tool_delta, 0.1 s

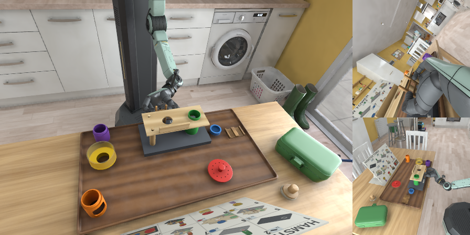R -11 564 547, 28 -7 -96, -96 1 -28, 25, tips 22 26 129, 23 86 131, 8 54 76, -13 52 68. Base. Camera 659, 6 73 68, 100 -9 0

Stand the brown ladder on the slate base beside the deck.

R499501497500500500485t500504499i501494498m500500500r500500500 B500500500
